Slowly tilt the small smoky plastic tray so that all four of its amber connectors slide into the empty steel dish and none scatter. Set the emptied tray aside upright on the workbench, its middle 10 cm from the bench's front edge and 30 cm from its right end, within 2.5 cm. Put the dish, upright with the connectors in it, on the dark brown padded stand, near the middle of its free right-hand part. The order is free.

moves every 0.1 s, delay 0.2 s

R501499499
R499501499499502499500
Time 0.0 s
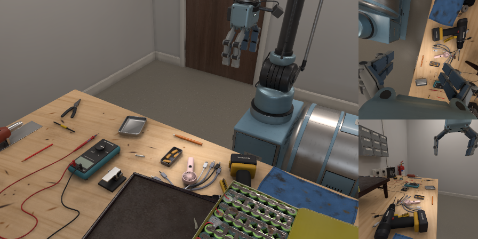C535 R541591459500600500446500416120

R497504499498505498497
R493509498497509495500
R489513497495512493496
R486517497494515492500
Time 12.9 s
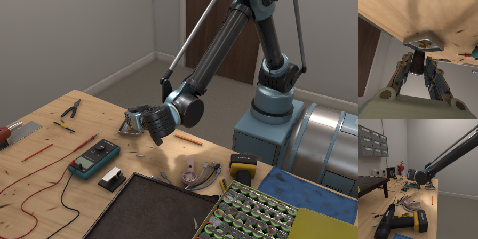C535 R456656475460547579411500455038

R499488502488500494500
R498486502485500492500
R497484503483500492500
R496485504482500492500
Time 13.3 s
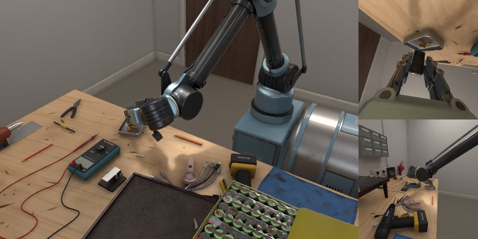C535 R456654476462556574411500455038

R494486505482500491500
R493487506483500491500
R491489506483501492500
R491490507482501492500
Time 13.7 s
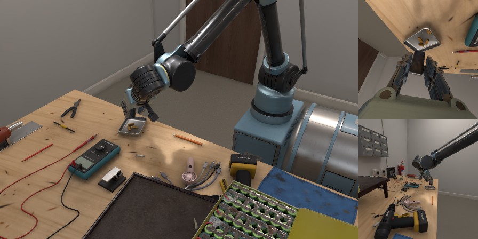C535 R454648478471577557411500455038

R489492508482502492500
R489492509483502492500
R488494509483503492500
R488495509482503492500
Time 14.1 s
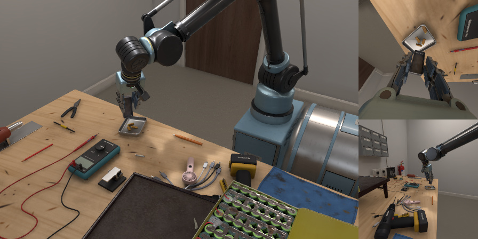C535 R450644481483592536410500457038

R488497510482503493500
R488498510482503493500
R487499510483503493500
R486500511483503493500
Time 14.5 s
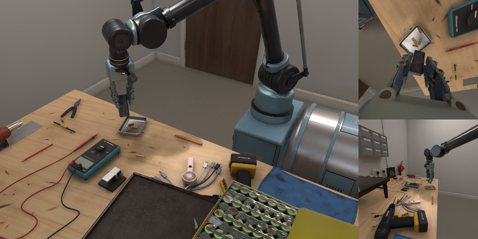C535 R445642485495599512408500461038

R487502511482503494500
R487503511482503494500
R488504511482503494500
R488506512482503493500
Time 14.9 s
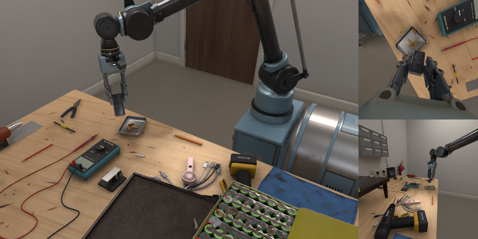C535 R439643489505599486406500465038

R488507512482503494500
R488508511482503494500
R489509510482503494500
R489511511481503495500
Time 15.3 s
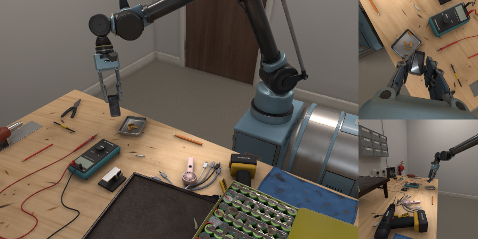C535 R433645494513591461405500469038

R490511511481503495500
R491512511482503495500
R491515510482502495500
R491517509482502495500
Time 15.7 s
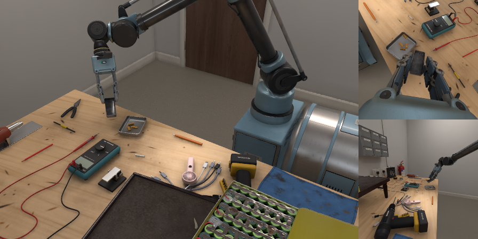C535 R429650499517576437404500474038

R491522508484503496500
R492525507487502497500
R494523504493501498500
R496518502
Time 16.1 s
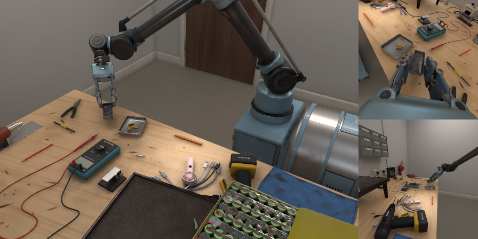C535 R425657503519556419403500477038

R500511500500500500500
R500506500
hold
hold
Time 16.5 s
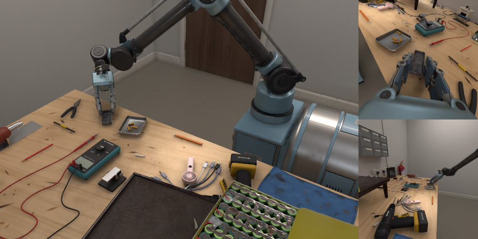C535 R422666504519550415402500478038

R501502499501500500522
hold
R501501499
hold
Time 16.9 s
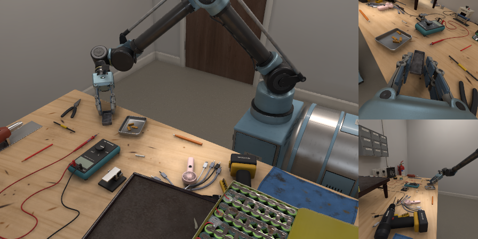C535 R422666504519550415402500479044

hold
hold
R500495501
R500490504
R504481505501501500503
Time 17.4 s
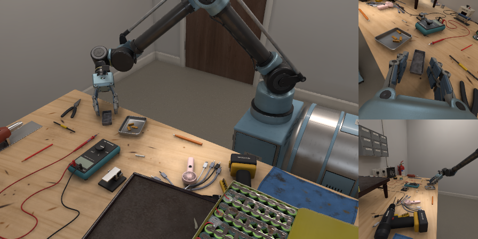C535 R423667504519550416402500479060

R511471503502502501503
R519468496506505502516
R526474486510509502500
R531482477513512502523
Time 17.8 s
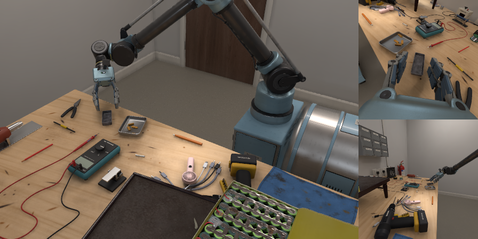C535 R424659506517551416402500480063

R533489473514513501500
R535494471515513501522
R535498470515513500500
R532502472514512499500
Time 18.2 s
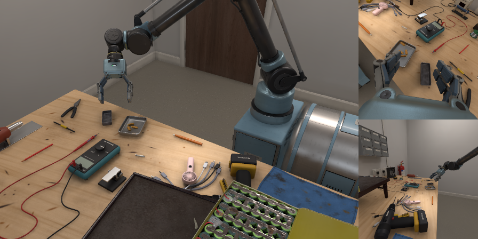C535 R436652498504565424400500495097

R526506476513511499500
R520508482511510499500
R514507489508507499500
R507505495505504499500
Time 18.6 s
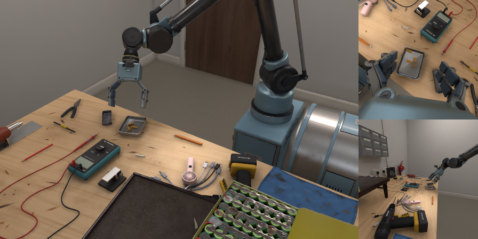C535 R449653487492579440401500513108

R503502497503502499500
R502500499
R502499499501501500500
hold
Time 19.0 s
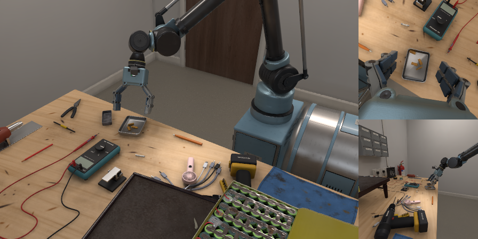C535 R452655484489585448402500521108

R501499499500500500500
hold
R500502499
R499507498500499500500
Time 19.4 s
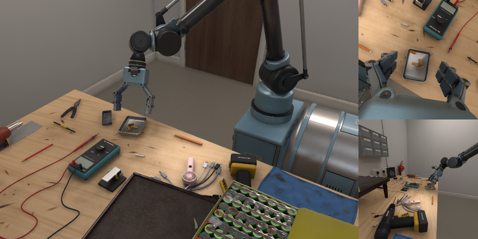C535 R453655484489585448402500521108

R497514495500498500500
R497520493
R498521493500499500500
R500516494
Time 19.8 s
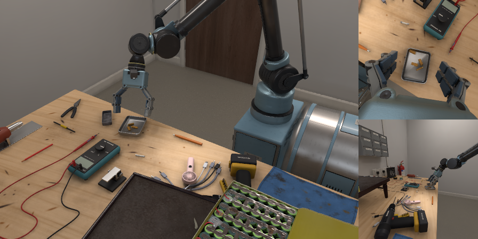C535 R452659483490585448402500520108

R500511495
R500506497
R500503499
hold
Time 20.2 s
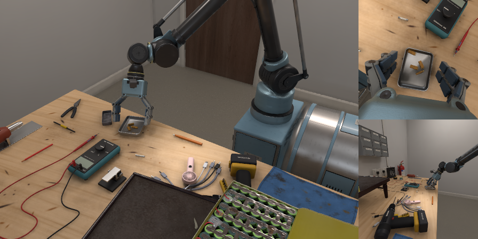C535 R451666480490585448402500519108

hold
R501499499500500500460
R501499499500500500460
R501499499500500500460
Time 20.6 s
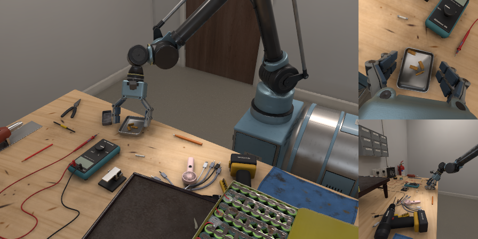C535 R451667480490585448402500519108

R500499500500500500460
R500499499500500500490
R501499499500500500490
R501499499500500500490
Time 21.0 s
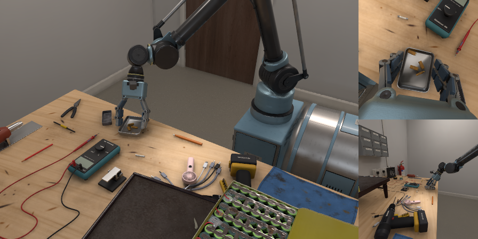C535 R451667480490585448402500519084

hold
hold
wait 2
R501493499
R501485498
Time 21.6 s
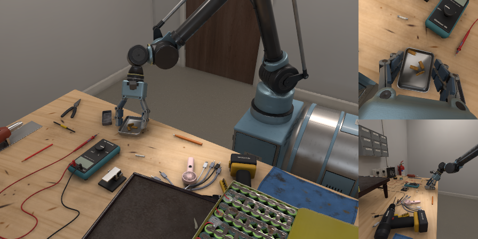C535 R451667480490585448402500519084

R502474495
R503465490500500501500
R506458481
R507456473
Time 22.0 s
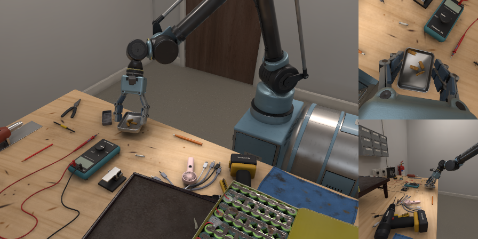C535 R451660479490585448402501519084

R509457465
R510461460
R511465456
R512469454
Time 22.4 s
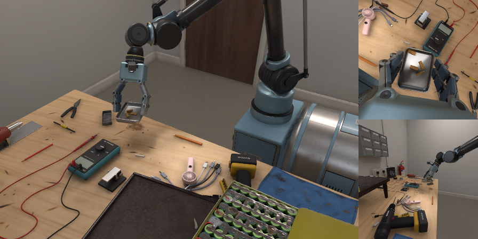C535 R454642467490585448402500519084

R513473452
R513475450
R513477449
R513480448
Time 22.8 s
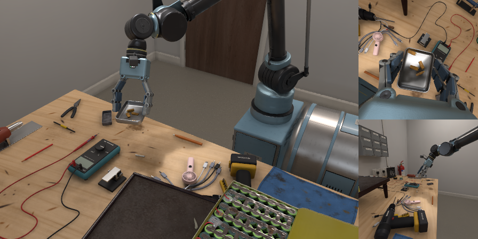C535 R459630448490585448402500519084

R513482447
R514484447
R513485447
R513487447
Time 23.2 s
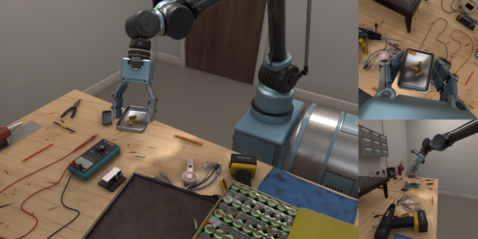C535 R464621426490585448402500519084

R514489446
R514490445
R514492445
R514494446
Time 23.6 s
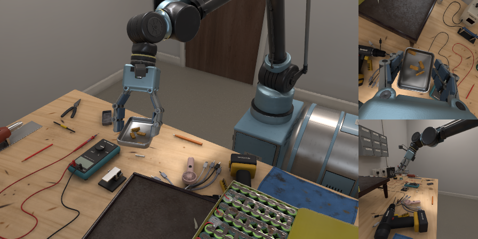C535 R470616404489585448402500519084

R514496445
R514498445
R513500445
R513503446
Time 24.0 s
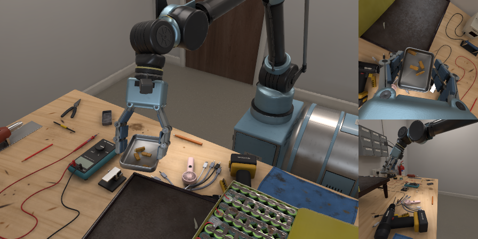C535 R475614381489585448402500519084

R513507447
R513511451
R510515461
R507516472
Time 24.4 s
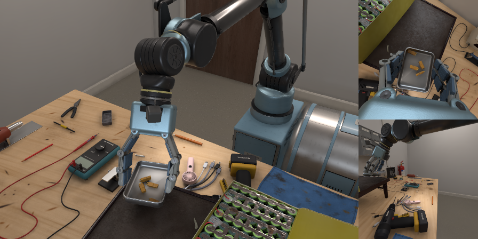C535 R480616358489585448402500519084

R504514484
R503512492
R502508498
R501505499
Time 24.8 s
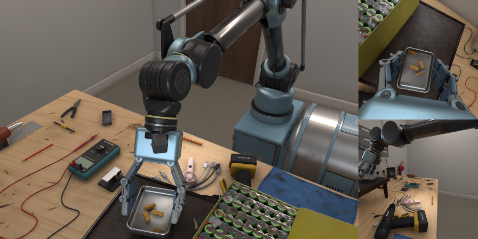C535 R483623348489585448402500519084

hold
hold
R501500499500500500524
R501500499
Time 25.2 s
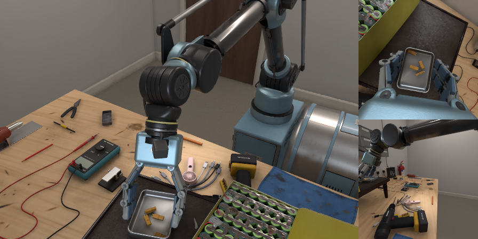C535 R483625348490585448402500519084

hold
hold
hold
hold
hold
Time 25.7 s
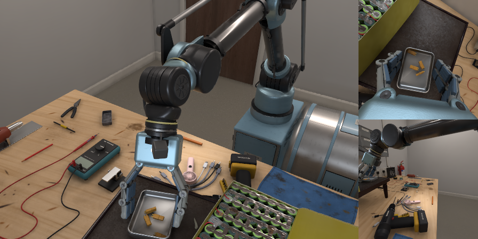C535 R483625348490585448402500519100

hold
R501499500
R501494501
R501488503
R503479509
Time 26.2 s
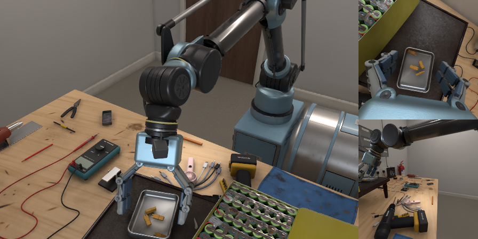C535 R483625348490585448402500519108

R504472516
R506467525
R507468531
R508473532
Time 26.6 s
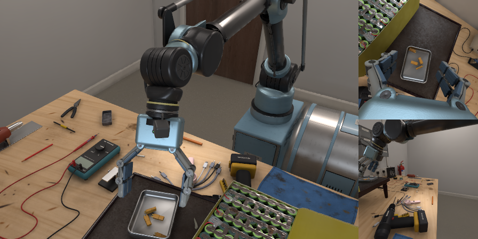C535 R484615353490585448402500519108

R507480529
R505487522
R504492515
hold
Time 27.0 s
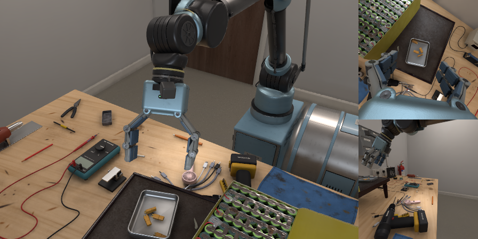C535 R487605366490585448402500519108

R502499501
R501500499
hold
hold
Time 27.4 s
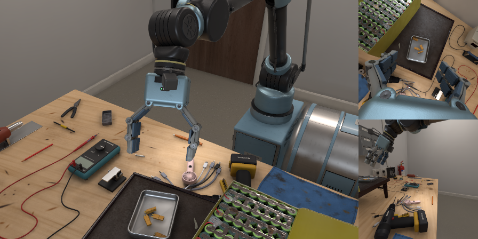C535 R487604369490585448402500519108

hold
hold
hold
hold
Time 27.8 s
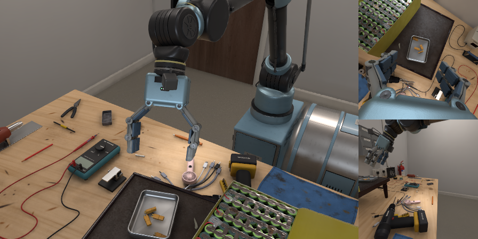C535 R487604369490585448402500519108

hold
hold
hold
hold
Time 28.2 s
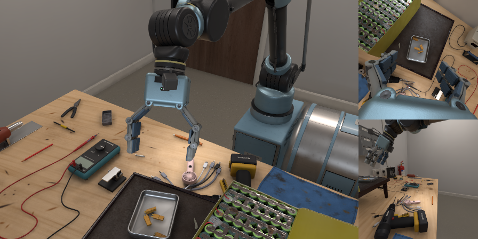C535 R487604369490585448402500519108

done
